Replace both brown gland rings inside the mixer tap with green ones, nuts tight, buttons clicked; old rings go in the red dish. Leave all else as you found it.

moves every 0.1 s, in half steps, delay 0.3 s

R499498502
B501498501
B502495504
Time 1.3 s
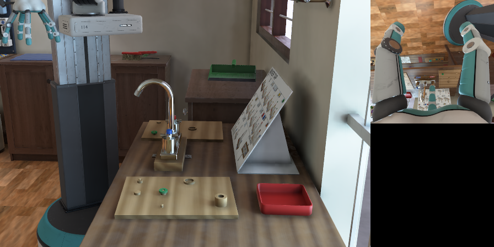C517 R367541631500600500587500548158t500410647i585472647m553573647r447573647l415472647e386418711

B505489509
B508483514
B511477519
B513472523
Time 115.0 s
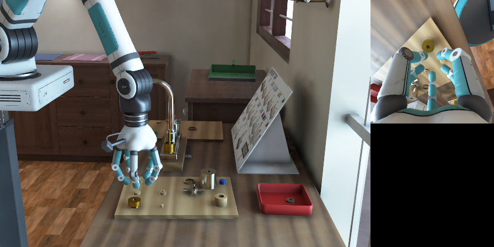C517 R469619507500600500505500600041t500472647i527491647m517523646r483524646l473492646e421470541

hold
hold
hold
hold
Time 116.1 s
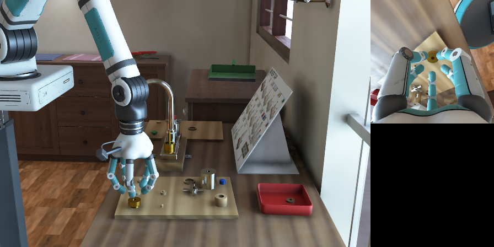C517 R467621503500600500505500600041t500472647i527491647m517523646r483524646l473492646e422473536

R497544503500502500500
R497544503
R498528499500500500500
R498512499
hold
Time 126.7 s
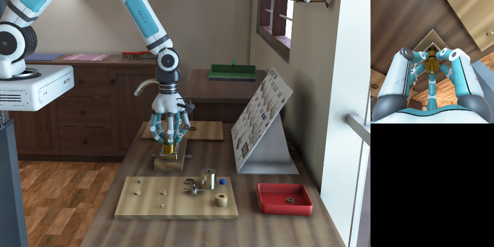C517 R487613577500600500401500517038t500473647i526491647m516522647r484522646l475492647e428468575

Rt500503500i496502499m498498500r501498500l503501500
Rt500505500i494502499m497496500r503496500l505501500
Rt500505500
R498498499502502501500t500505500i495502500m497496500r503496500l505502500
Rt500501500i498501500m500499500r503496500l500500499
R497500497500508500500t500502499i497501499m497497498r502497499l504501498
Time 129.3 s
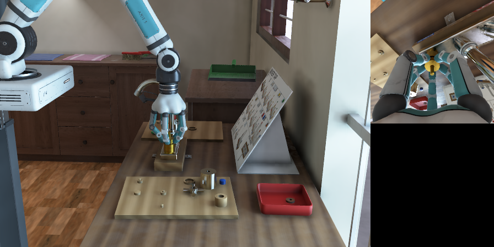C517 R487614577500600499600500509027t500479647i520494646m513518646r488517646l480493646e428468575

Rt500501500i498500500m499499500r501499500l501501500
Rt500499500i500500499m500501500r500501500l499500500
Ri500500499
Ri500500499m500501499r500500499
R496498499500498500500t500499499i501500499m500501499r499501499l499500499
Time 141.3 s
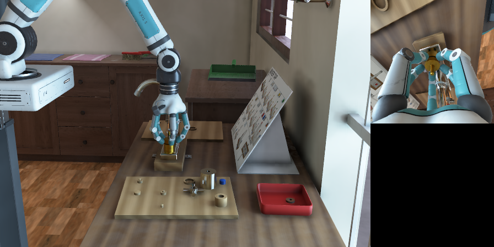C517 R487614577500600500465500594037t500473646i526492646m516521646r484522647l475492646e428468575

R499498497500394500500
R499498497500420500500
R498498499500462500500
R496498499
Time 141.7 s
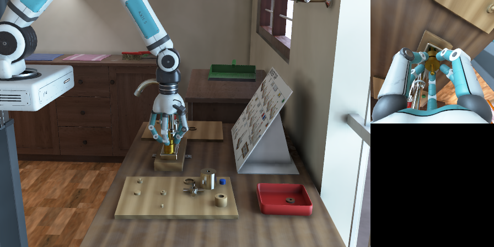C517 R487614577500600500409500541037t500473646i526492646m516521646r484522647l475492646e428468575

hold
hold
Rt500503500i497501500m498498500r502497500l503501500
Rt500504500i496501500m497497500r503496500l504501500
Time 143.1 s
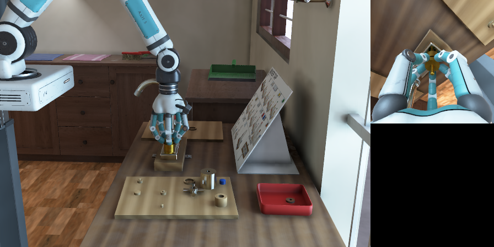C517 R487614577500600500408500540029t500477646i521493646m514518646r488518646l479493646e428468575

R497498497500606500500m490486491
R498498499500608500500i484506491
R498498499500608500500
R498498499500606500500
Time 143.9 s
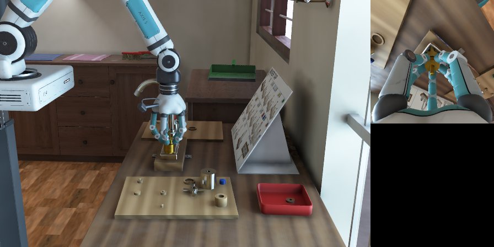C517 R487614577500600499540501592027t500478646i520493646m512518646r488517646l480493646e428468575

R498498499500602500500m492485491l516506491
R498498499500568500500
hold
hold
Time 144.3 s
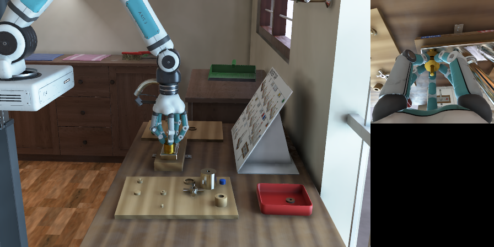C517 R487614577500600500593500537027t500478646i520493646m512518646r488517646l480493646e428468575

R498498499500500500500
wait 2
Rt500511495i488505494m494488494r508487493l513505494
Rt500504499i495502498m497495498r503495498l505502498
Rt500499500i501500500m500501500r500501500l499500500
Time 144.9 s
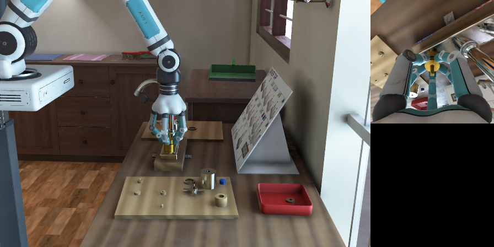C517 R487614577500600500600501508028t500478646i520493646m513518646r488518646l480493646e428468575

hold
Rt500499499m501500499r500500499
R498498499501492498500i501500499m501500499r500500499l500500499
R498498499501456498500t500498500i502499500m502502500r499501500l498499500
R497498497500416500500t500498500r499502500
R499498497500398500500l498500500
R499498497500394500500m500499500
R498498499500394500500i501500500m500499500
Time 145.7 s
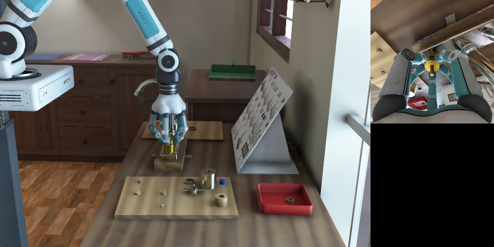C517 R487614577500600500598500521032t500476646i522493646m514520646r487519646l477492646e428468575

R498498499500394500500i502500500m500500501r499501500
R498498499500394500500l499500500
R497498497500394500500m501501500
R497498497500392500500t500499500
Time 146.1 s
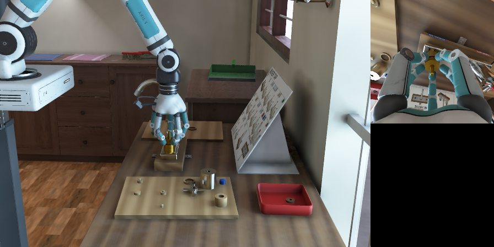C517 R487614577500600500555500583035t500474646i523492646m515520646r486521646l476492646e428468575

R499498497500392500500r499500500
R498498499500394500500m500501500
R498498499500394500500
R498498499500394500500
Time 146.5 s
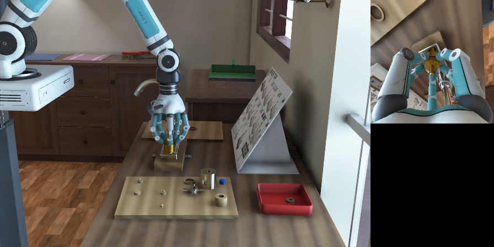C517 R487614577500600500480500598037t500474646i525492646m516521646r485522646l475492646e428468575

R499498497501394498500
R497500497501410498500
R497498497500450500500
R498498499
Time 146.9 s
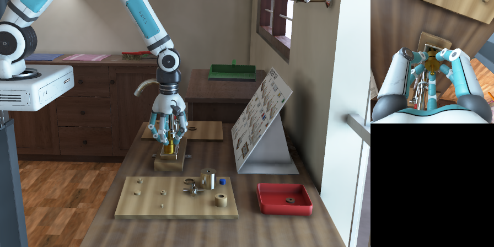C517 R487614577500600500416500555038t500473646i525492646m515522646r484521646l475492646e428468575

hold
hold
Rt500502500i498501500m499498500r501498500l502501500
Rt500504500i496501500m498497500r503496500l504501500
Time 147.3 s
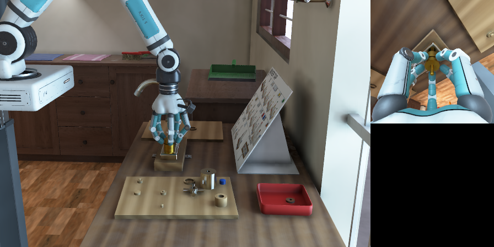C517 R487614577500600500401500516038t500473646i525492646m515522646r484521646l475492646e428468575

hold
Rt500504500i496501500m498496500r503496500l504501500
R499498497500502500500t500504500i501500500m498496500r501500500l504501500
R499498497500510500500t500499500i501500500m498496500l504502500
R499500497500544500500t500502499i496502498m498497498r503496498l503501498
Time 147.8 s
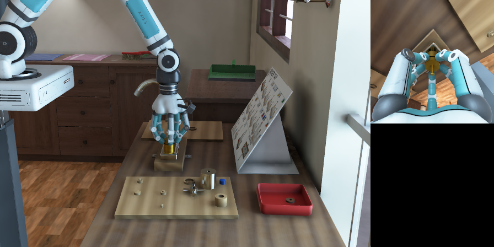C517 R487614577500600500401500516032t500476646i523492646m514520646r486519647l477493646e428468575

R496500499500582500500t500507497i488504495m494492495r508489494l510503495
R498500499501602498500t500512495i483506492m490488491r511485491l516504491
R499498497501606498500t500512494i482506490m489486490r511484490l518505490
R499498497500606500500m489487491
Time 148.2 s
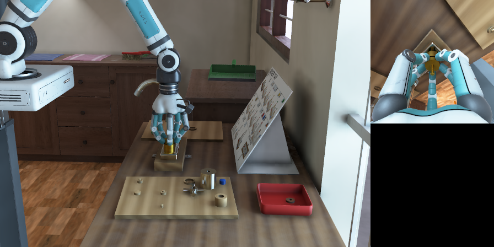C517 R487614577500600500405500530030t500477646i523492647m514517647r487519647l479494647e428468575

R498498499500606500500l517504490
R498498499500608500500i483507491
R498498499500608500500r511485490l517503491
R498498499500606500500
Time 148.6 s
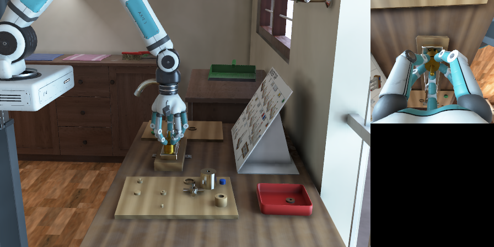C517 R487614577500600500452500588027t500479646i521492646m513516646r487518646l479495646e428468575

R496498499501606498500
R497498497501606498500
R497498497502606501500
R498498499502606501500
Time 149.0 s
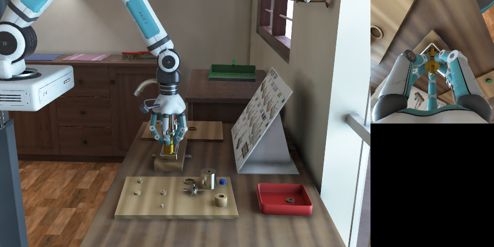C517 R487614577500600499529501596027t500479646i521492646m513516646r488517646l480495646e428468575

R498498499500606500500
R498496499500590500500
R498496499500550500500
R498498499500516500500
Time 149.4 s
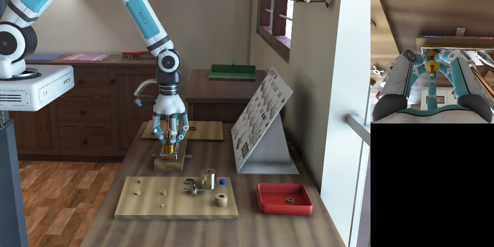C517 R487614577500600500588500548027t500479646i521492646m513516646r487517646l480495646e428468575

Ri483508491m489488492l517503491
hold
Rt500507497i490505495m493493496r507491495l511502495
Rt500501499i498501499m499499499r501498499l502500499
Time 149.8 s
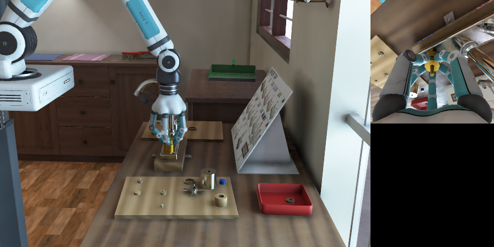C517 R487614577500600500600500508027t500479646i521492646m513516646r487517646l480495646e428468575

Rt500499500i500499500m501500500r500501500l499500500
Ri501499500m501500500
Rt500499500m501500500r500500499
Ri501500500m501501500r500501500l500500499
R497498497500482500500t500498499i503499499m502502499r499502499l498499499
R497498497500442500500
R498498499501410498500t500499500i501500500m501501500
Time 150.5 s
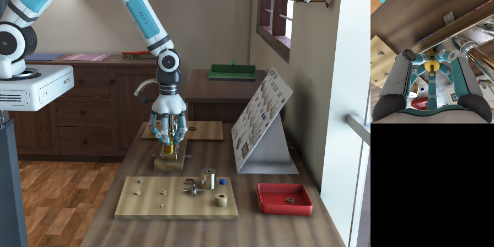C517 R487614577500600500600500508030t500477646i523492646m514518646r486519647l477494647e428468575

R498498499500396500500r500501500
R498498499500394500500t500499501m500501501r499501501l499499501
R499498497500394500500i500501500
R499498497500394500500i501500500m500502500
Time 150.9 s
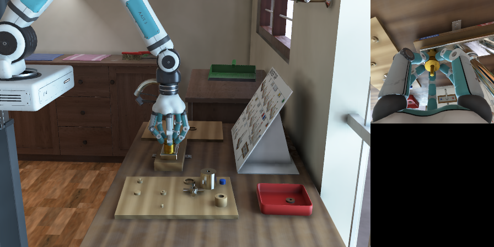C517 R487614577500600500590500544034t500475645i525491646m516519645r485521646l476494646e428468575

R499498497500394500500t500499500l500499500
R496498499500394500500l500499500
R496498499500394500500t500499500
R498498499500392500500
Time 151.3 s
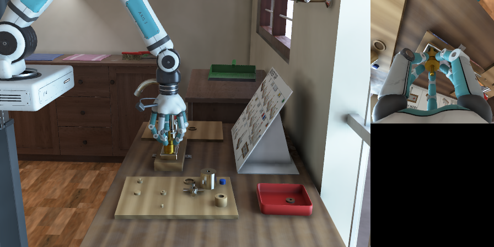C517 R487614577500600500533500595036t500474646i525492646m516520646r484522647l475493646e428468575

R499498497500394500500
R499498497500394500500
R499498497500394500500
R498498499500394500500
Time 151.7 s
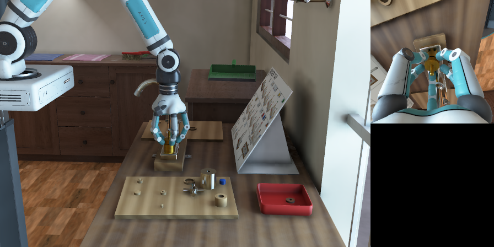C517 R487614577500600500456500590038t500473646i525491646m516521646r484522647l475492646e428468575

R496498499500420500500
hold
R499498497503492499500
hold
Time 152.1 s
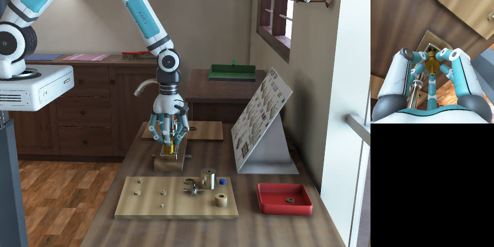C517 R487614577500600500405500532038t500473646i525491646m516521646r484522647l475492646e428468575

R498498499500500500500
hold
hold
Rm500501500
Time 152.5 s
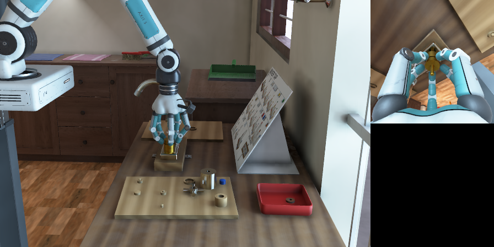C517 R487614577500600500401500516038t500473646i525491646m516521646r484522647l475492646e428468575

Rt500503500i497501500m498498500r503497499l503501500
Rt500505500i496502500m498497500r503496499l504501500
Rr503496500l504501500
R499500497500502500500t500505500i496502500m498497500r502497500l505502500
Rt500499500i501500500m497497500r502497500l501500500
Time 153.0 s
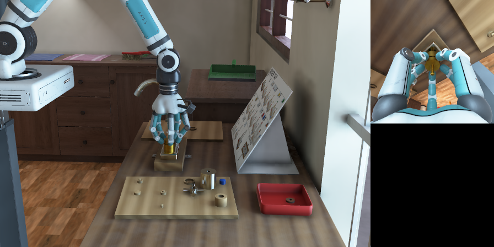C517 R487614577500600500401500516035t500474646i524492646m515521646r485521646l476492646e428468575

R497498497500508500500t500502499i497501499m498498499r502497499l503501499
R496500499500544500500t500507496i490503495m494492495r506492495l510503494
R499500497500584500500t500512494i484505492m491488492r509487492l516505491
R499498497500602500500t500509496i488504494m493491494r507490494l513504493
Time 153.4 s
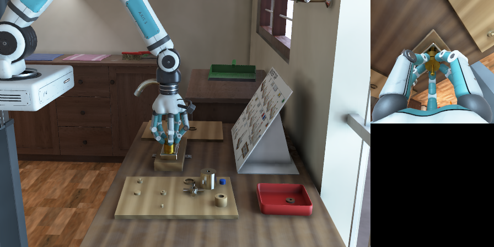C517 R487614577500600500402500518030t500477647i523493647m514519647r487518647l478493647e428468575

R499498497500606500500t500510495i487504493m491489493r508488492l515504492
R496498499501606498500t500511494i485504492m490488492r509486491l516505491
R496498499501606498500t500512494i484504491m489487491l517505491
R498498499500606500500
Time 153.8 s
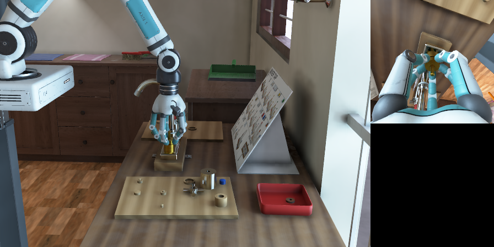C517 R487614577500600500429500570027t500478646i521494646m514518646r488517646l479493646e428468575

R498498499500606500500
R498498499500606500500
R499498497500606500500
R497498497502606501500
